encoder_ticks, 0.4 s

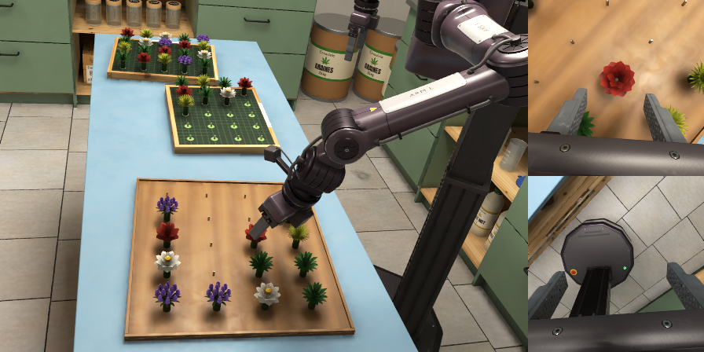R joints 148 26 -146 143 -39 16 -173, 308 -155 205, 0 0 -100, 0 -100 0, 110. L joints 79 125 -111 102 -42 17 48, 237 582 88, 39 -15 -91, -35 -94 0, 62. Torso joints 850. Base. Camera -7 1368 780, 27 -77 -57, -90 -42 14
3731,2348,383,3671,1602,2230,85,110,2948,3471,791,3209,1575,2246,2599,62,850,0,0,2048

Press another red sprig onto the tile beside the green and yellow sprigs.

3730,2347,383,3670,1602,2230,85,110,2957,3449,769,3202,1592,2234,2610,62,850,0,0,2048
